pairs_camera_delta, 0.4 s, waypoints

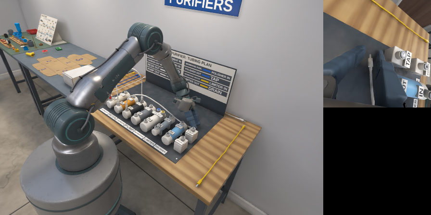R 181 105 1065, 35 94 4, -56 25 -79, 30. Base. Camera 727, 4 -82 -57

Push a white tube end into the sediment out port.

position x=-6 y=+11 z=+16 rotation rx=+1.4 ry=-1.2 rz=-1.4 grip=-3 | base forward=+0 left=+0 turn_left=+0.0
